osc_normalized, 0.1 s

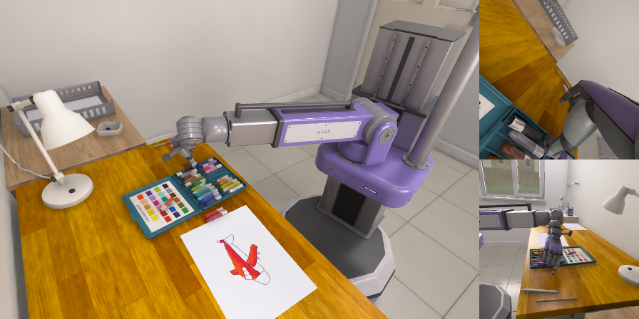R 520 -395 25, -26 -3 -96, -14 -99 7, 43, tips 13 5 120, 15 90 121, 6 36 87, -9 31 78, -18 32 70. Camera 938 259 624, -57 -54 -62, -70 71 2

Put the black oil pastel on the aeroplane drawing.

[0.013, -0.003, 0.003, 0.000, 0.000, 0.000, 0.06, 0.000, 0.000, 0.000, 0.000, 0.000, 0.000, 0.000, 0.000, 0.000, 0.000, 0.000, 0.000, 0.000, 0.000, 0.000]
